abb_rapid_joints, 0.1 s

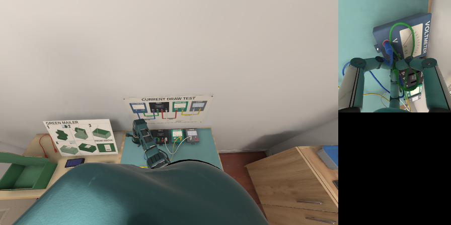R joints -61 21 69 22 -97 73, 282 366 54, 28 -5 -96, 94 -18 28, 7, tips 0 -13 137, 10 6 136, -10 6 137. Torso joints 802. Base. Head 31 54. Camera 91 39 887, 50 30 -81, 52 -85 0
MoveAbsJ [-60.7,21.2,68.7,22.5,-97.0,72.9], vmax, fine, tool0;
g_MoveTo 7.0;
Set_thumb [0.0,-12.6,136.8];
Set_index [9.8,5.6,135.9];
Set_middle [-10.1,5.8,136.5];
Set_torso [801.6];
Set_base [0.0,0.0,0.0];
Set_head [31.5,54.4];

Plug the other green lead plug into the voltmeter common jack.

MoveAbsJ [-60.5,21.3,68.0,22.2,-96.3,72.5], vmax, fine, tool0;
g_MoveTo 7.5;
Set_thumb [0.0,7.0,120.9];
Set_index [-13.3,-7.6,112.8];
Set_middle [13.5,-7.9,112.5];
Set_head [31.4,54.4];
